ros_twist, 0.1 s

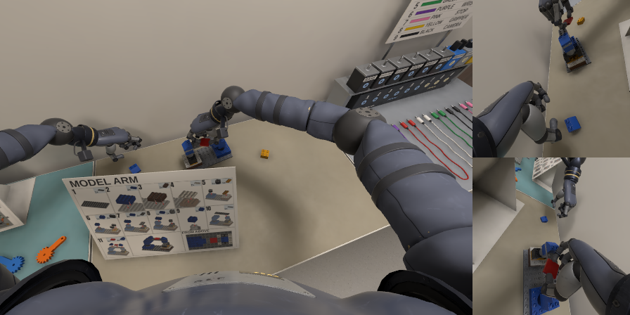R 538 126 129, 0 0 -100, 8 100 0, 16, tips 18 25 107, 18 67 108, 6 45 63, -10 43 56, -22 42 51. L 508 404 94, 0 0 -100, -71 70 0, 22, tips 16 -21 106, 17 -73 108, 6 -44 74, -10 -40 66, -21 -39 60. Base. Head 2 57. Camera 120 2 691, 54 2 -84, 3 -100 0

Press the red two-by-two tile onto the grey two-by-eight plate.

right_twist: {linear: {x: 0.031, y: 0.037, z: 0.017}, angular: {x: -0.01, y: 0.01, z: -0.69}}
right_gripper: {position: 0.000}
right_thumb: {thumb_x: 0.000, thumb_y: 0.000, thumb_z: 0.000}
right_index: {index_x: 0.000, index_y: 0.000, index_z: 0.000}
right_middle: {middle_x: 0.000, middle_y: 0.000, middle_z: 0.000}
right_ring: {ring_x: 0.000, ring_y: 0.000, ring_z: 0.000}
right_little: {little_x: 0.000, little_y: 0.000, little_z: 0.000}
left_twist: {linear: {x: 0.000, y: 0.000, z: 0.000}, angular: {x: 0.00, y: 0.00, z: 0.00}}
left_gripper: {position: 0.022}
left_thumb: {thumb_x: 0.000, thumb_y: 0.000, thumb_z: 0.000}
left_index: {index_x: 0.000, index_y: 0.000, index_z: 0.000}
left_middle: {middle_x: 0.000, middle_y: 0.000, middle_z: 0.000}
left_ring: {ring_x: 0.000, ring_y: 0.000, ring_z: 0.000}
left_little: {little_x: 0.000, little_y: 0.000, little_z: 0.000}
cmd_vel: {linear: {x: 0.000, y: 0.000}, angular: {z: 0.00}}
head: {pan: 0.00, tilt: 0.00}
